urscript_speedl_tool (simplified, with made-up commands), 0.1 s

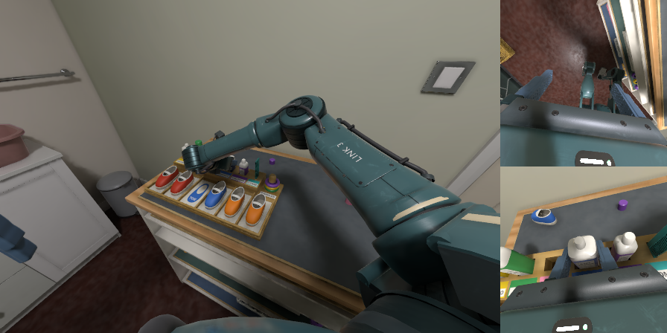R -86 371 549, 33 56 76, 92 -1 -38, 45. L -342 209 83, 0 100 0, 90 0 43, 110. Base. Camera 461, 0 59 81, 100 0 0

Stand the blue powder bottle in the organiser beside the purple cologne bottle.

right: speedl(in_tool([-0.016, 0.000, 0.012, 0.00, 0.00, 0.00]), a=5)
right: rq_move(165)
left: speedl(in_tool([0.000, 0.000, 0.000, 0.00, 0.00, 0.00]), a=5)
left: rq_move(0)
set_base([0.000, 0.000, 0.00])
